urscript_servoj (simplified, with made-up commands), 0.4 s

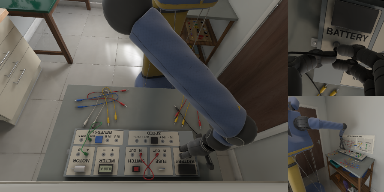R joints 85 23 -113 70 -66 4 -128, 896 -181 67, -1 -1 -100, -7 -100 1, 0, tips 0 -11 159, 15 11 160, -15 4 160. Torso joints 861. Base. Camera 961 -482 793, -49 17 -86, 21 97 8
servoj([1.4848, 0.4097, -1.9706, 1.2236, -1.1442, 0.0652, -2.2290])
rq_move(255)
set_thumb([0.000, -0.011, 0.159])
set_index([0.015, 0.011, 0.160])
set_middle([-0.015, 0.004, 0.160])
set_torso([0.861])
set_base([0.000, 0.000, 0.0000])

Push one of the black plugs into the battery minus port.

servoj([1.4718, 0.4050, -1.9741, 1.2096, -1.1338, 0.0627, -2.2359])
rq_move(254)
set_thumb([0.000, -0.002, 0.152])
set_index([0.015, 0.000, 0.155])
set_middle([-0.015, -0.003, 0.155])
